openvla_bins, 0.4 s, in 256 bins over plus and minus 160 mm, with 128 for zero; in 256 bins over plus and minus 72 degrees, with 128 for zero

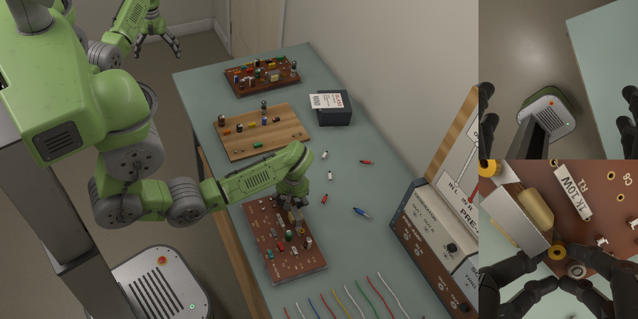R 157 124 1291, 5 50 86, -97 -19 16, 16, tips 18 -16 146, 18 16 146, -18 7 143, -18 -7 143. L -296 -391 1529, 1 63 78, 100 1 -1, 126, tips 18 74 147, 18 -74 147, -18 -74 147, -18 74 147. Base. Camera 1124, -1 -63 -77

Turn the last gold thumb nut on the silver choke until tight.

118 130 126 127 77 66 34 128 127 128 128 128 128 128 132 130 128 124 130 128 128 128 128 128 128 255 128 128 128 128 128 128 128 128 128 128 128 128 128 128 128
